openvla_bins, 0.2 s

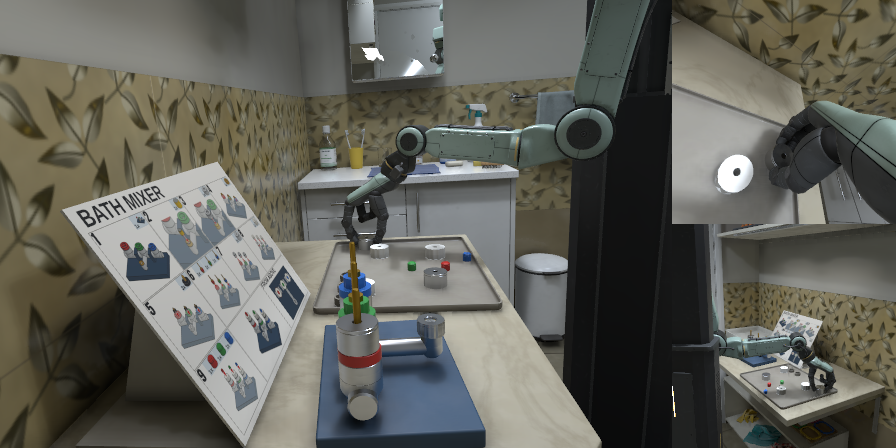R 76 33 1160, 7 97 23, -90 -4 44, 36, tips 20 28 149, 31 83 150, 8 84 150, -13 49 71. Base. Camera 337, -7 -97 -23

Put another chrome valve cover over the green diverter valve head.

127 115 124 128 128 128 47 128 128 128 128 128 128 128 128 128 128 129 126 128 128 128
